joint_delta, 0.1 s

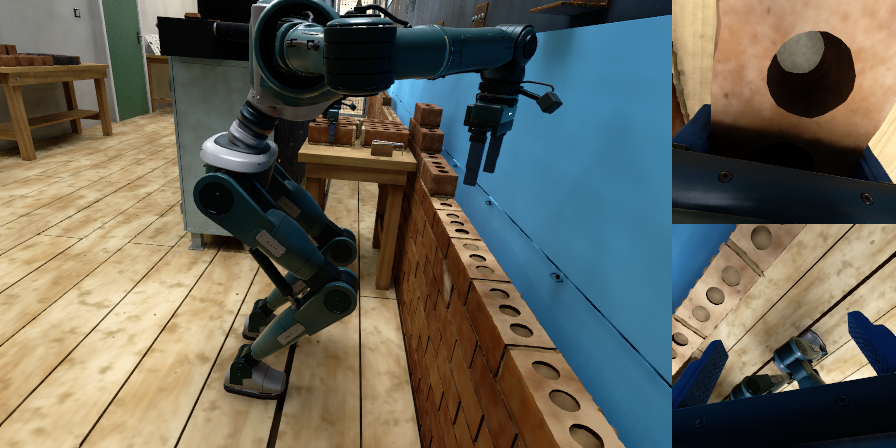R joints 84 73 -79 113 -89 96 -107, 402 -342 806, 0 0 -100, -54 -84 0, 110. L joints 75 124 -111 91 98 -57 -35, 88 664 653, -1 0 -100, 3 -100 0, 86. Torso joints 213. Base. Camera 154 -1032 979, -1 92 -40, 100 4 7

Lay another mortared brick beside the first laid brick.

L496505503511489508510485 B500500500
